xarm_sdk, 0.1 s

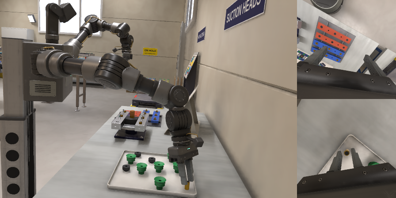R 618 -620 33, 17 -24 -96, -80 -60 1, 27. L 463 432 325, 0 0 -100, 0 100 0, 110. Base. Camera 328 -1397 450, 17 97 -18, 98 -16 7
right.set_servo_cartesian([618.3, -619.5, 33.3, 179.5, -17.1, -53.1])
right.set_gripper_position(212)
left.set_servo_cartesian([462.6, 432.1, 325.2, -180.0, 0.0, 180.0])
left.set_gripper_position(850)
base.move(0.0, 0.0, 0.0)

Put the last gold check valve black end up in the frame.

right.set_servo_cartesian([618.6, -618.4, 31.6, 179.5, -17.1, -53.2])
right.set_gripper_position(3)
left.set_servo_cartesian([462.5, 432.6, 325.1, -180.0, 0.0, 180.0])
